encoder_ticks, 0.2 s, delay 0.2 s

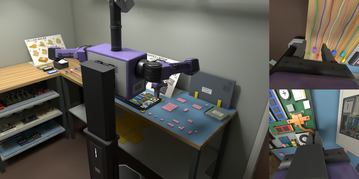R joints 88 25 66 99 -74 -77 13, 442 -50 35, -1 2 -100, 100 -10 -1, 10. L joints 97 117 66 114 -74 -90 -70, 290 550 82, 0 0 -100, 99 -10 0, 52. Torso joints 842. Base. Camera -841 -836 840, 70 55 -45, 62 -78 1
3046,2329,2801,3178,1204,1174,2201,10,3156,3374,2797,3344,1206,1029,1252,52,842,0,0,2048

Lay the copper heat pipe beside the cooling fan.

3045,2326,2801,3172,1212,1172,2195,20,3156,3374,2797,3344,1206,1029,1252,52,842,0,0,2048
